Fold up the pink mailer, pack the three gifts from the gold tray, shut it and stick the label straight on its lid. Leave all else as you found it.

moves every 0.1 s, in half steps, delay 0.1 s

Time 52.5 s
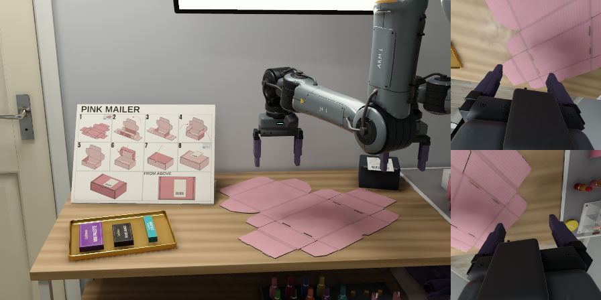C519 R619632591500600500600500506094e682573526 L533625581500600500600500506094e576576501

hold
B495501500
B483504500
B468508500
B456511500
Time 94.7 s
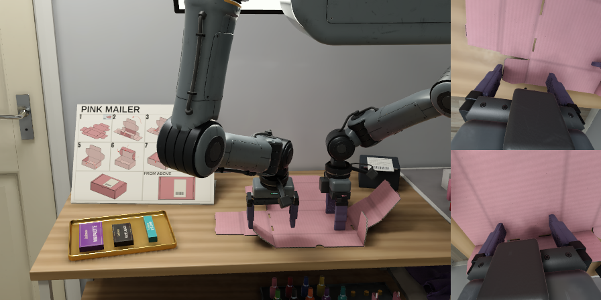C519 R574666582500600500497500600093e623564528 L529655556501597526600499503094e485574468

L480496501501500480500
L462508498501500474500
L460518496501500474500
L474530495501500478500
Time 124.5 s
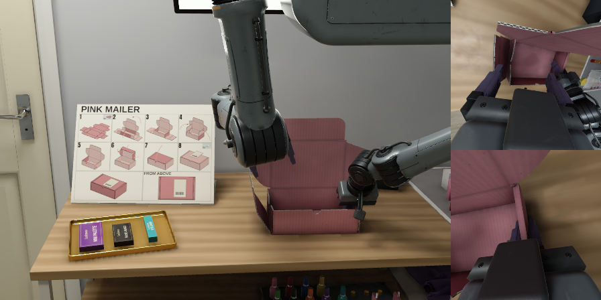C519 R584663587499583556600500502014e642572504 L527626581532591527594466502092e516575483

L406514498500500508460
L404522498498502506460
L404528498496502506460e463502526
L406534498496500506474
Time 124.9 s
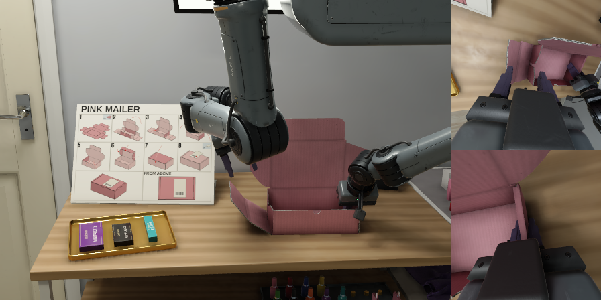C519 R584663587499583556600500502014e642572504 L506630581528593525596471502039e511575488

L410544496496500506485
L434556499
L456560498498500504500
L476540497
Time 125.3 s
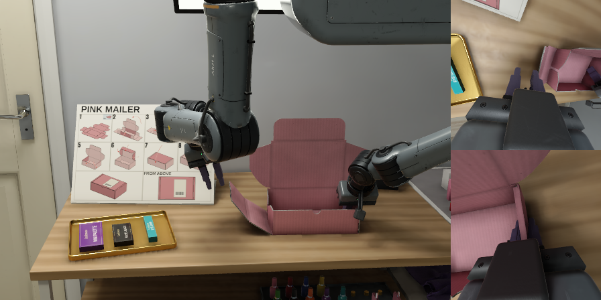C519 R584663587499583556600500502014e642571504 L491643581525594523597474502024e497575489

hold
hold
hold
hold
hold
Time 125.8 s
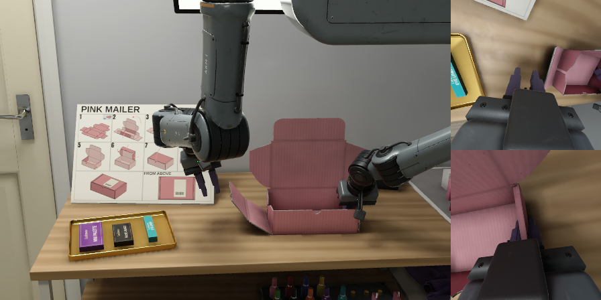C519 R584663587499583556600500502014e642571504 L490644581524594523597474502024e496575489

hold
L500500502
hold
L498500500
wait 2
L502530498
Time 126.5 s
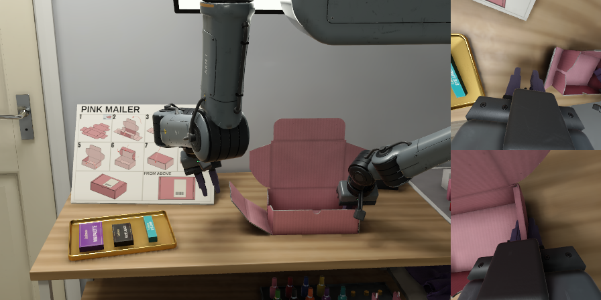C519 R584663587499583556600500502014e642571504 L490644581525594523597474502024e496575489

L508556498500500500509
L518540497
L532506499500500500521
L542480500
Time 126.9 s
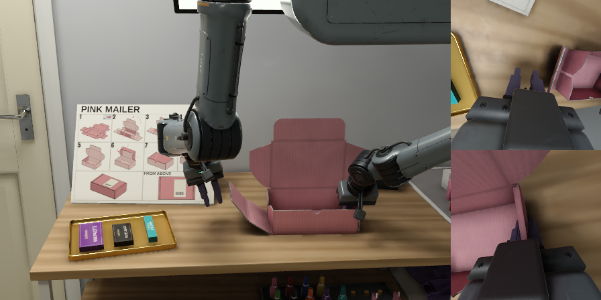C519 R584663587499583556600500502014e642571504 L494651581525594523597474502024e494575487

L546462500500500500528
L552452500500500504500
L560450503502500508508
L566458505503500512500
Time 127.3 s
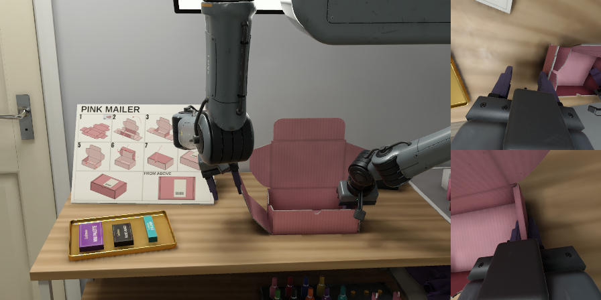C519 R584663587499583556600500502014e642571504 L505643581523595523597476502062e501576484

L570470505507498516500
L574480507511498519500
L576492508513498519500
L570508509515500519500
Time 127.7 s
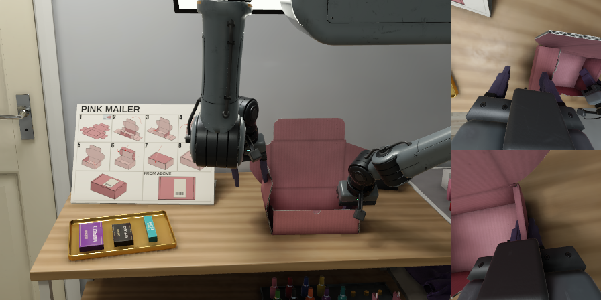C519 R584663587499583556600500502014e642571504 L521637583510595529599489503063e489575482

L558528505515500519500
L542546504517500513500
L532558503518500503500
L518560505518500497500
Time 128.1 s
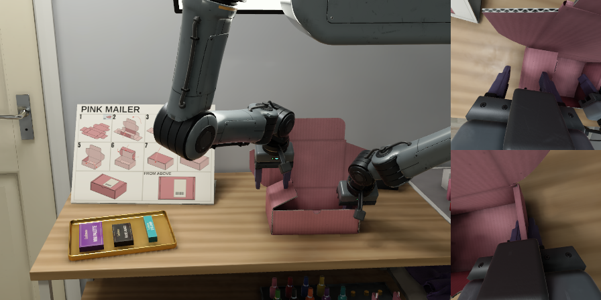C519 R584663587499583556600500502014e642571504 L532644584499591541600500503063e480572492

L508556504518500491487
L498542504517500485500e492500492
L496530504515500483481
L496528504511500488500
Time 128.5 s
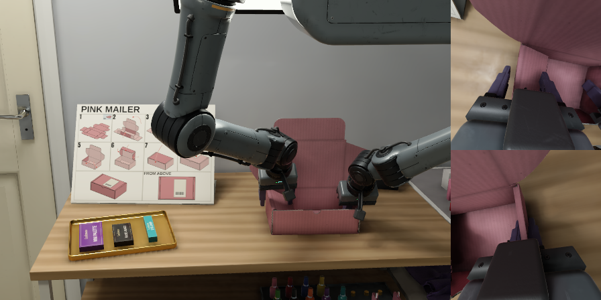C519 R584663587499583556600500502014e642571504 L533654586506585553600492503052e479572491

L498534502508500496497
L500532502
L496526502502500500488
L492514502500500502500
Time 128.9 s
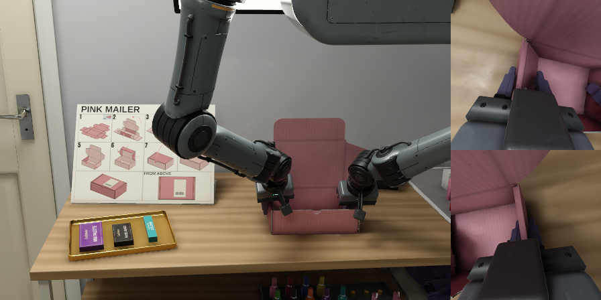C519 R584663587499583556600500502014e642571504 L533660587508581558599488503037e481573491

L498502498500500504489
L494498498500500508500
L492494498499500512490
L488494497497500514500
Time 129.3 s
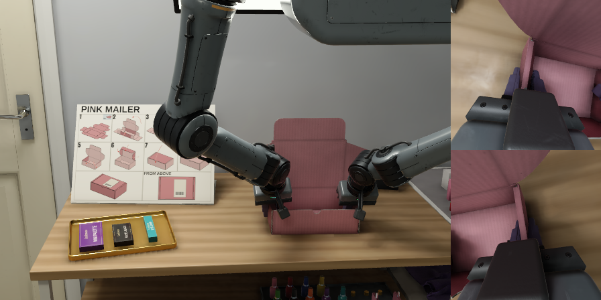C519 R584663587498583556600500502014e642571504 L531661587505581558600493502024e481573492

L486496497497500516500
hold
L492498500500498506500
hold
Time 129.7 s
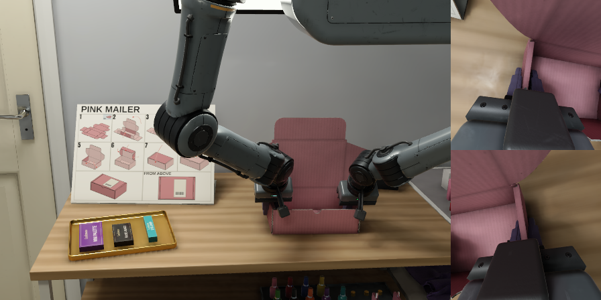C519 R584663587498583556600500503014e642571504 L530660586500582557600498502019e481573492

L494498502500498504490
L494500502500500504490
L494500502500500502490
hold
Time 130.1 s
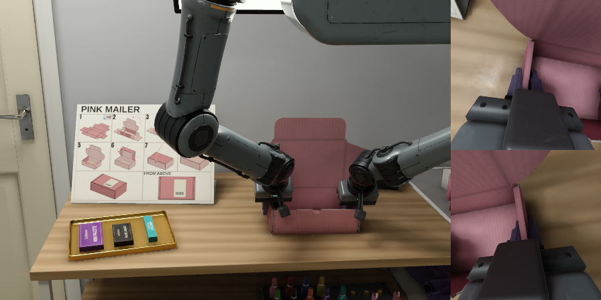C519 R584663587498583556600500503014e642571504 L530660586500582557600499502018e481573492

L498498500500500502492
L498498500500500502493
L498498500500500502493
hold
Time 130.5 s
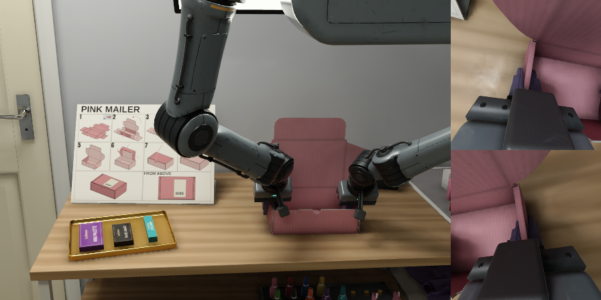C519 R584663587498583556600500503014e642571504 L530660586499582557600499503014e481573492

hold
L500500500
hold
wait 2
L500508500500500500507
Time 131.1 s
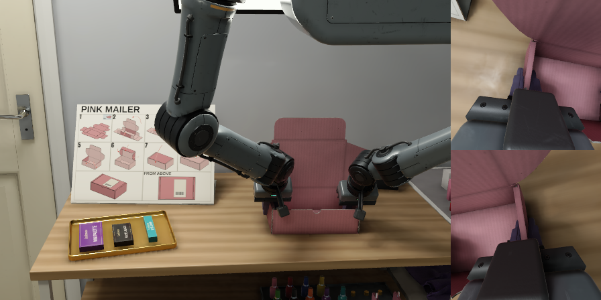C519 R584663587498583556600500502014e642571504 L529660587499582557600500503013e481573493

L500518500
L500522498
L500532496
L500536494500500502507
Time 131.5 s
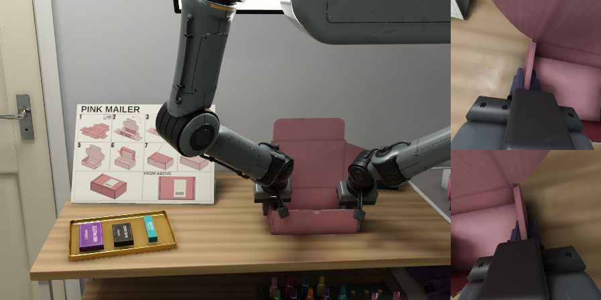C519 R584663587499583556600500502014e642571504 L529662587499582557600500503014e483573493

L500532492
L500532492
L500532492
L500532492
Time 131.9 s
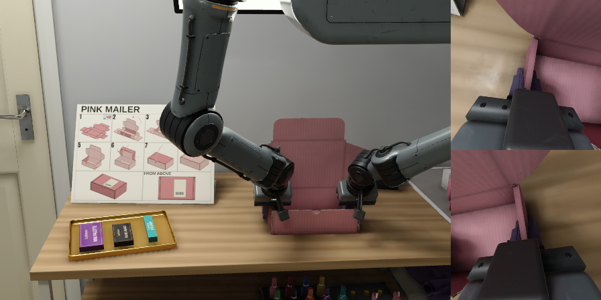C519 R584663587499583556600500502014e642571504 L529664587498583555600500503014e483573494

L500534494
hold
L500532494
L500532494506502500507
hold
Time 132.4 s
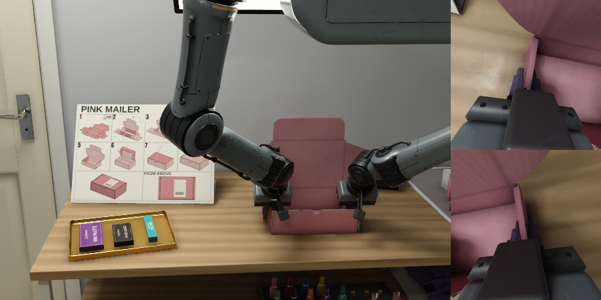C519 R584663587499583556600500502014e642571504 L529664587498584555600500503014e484573494

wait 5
R502506498504500500514 L500514494508502500514
R502496498502500500500 L500494494506502500500
R500468492498500500500 L500464490502500500500e472496489
R501438488492500500518 L501434488496500500515e461492484
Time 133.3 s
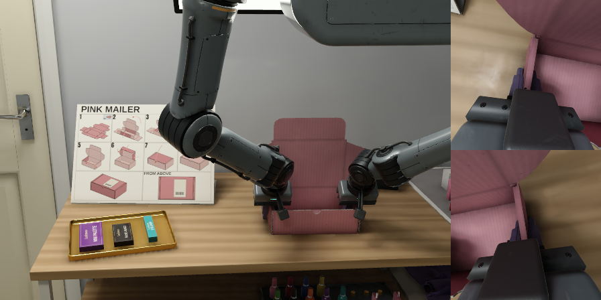C519 R584660586499583555600500502014e644572503 L529661585498584554600500503018e481573493

R503424484488498499500 L497422488e459488478
R509428478488496497508 L487426485498500500506e461488476
R519440475488488493500 L465436476494496498500e458488466
R527452479486480491504 L437446477488494497508
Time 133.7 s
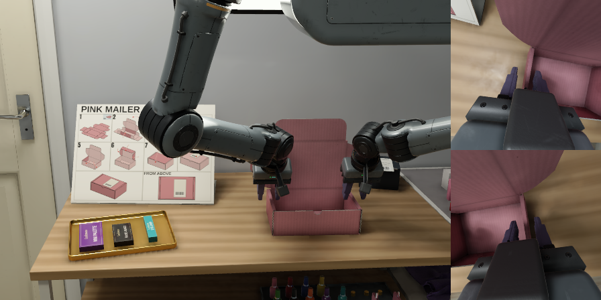C519 R587643581498589546600497509040e653569499 L524642581498587550600499505042e472571487

R537466484487472487500 L407466478484492499500
R547478486487466483504 L387486479482490499505
R551482486487462483500 L379500474484492497500
R549484488487464483503 L377504474488494497504
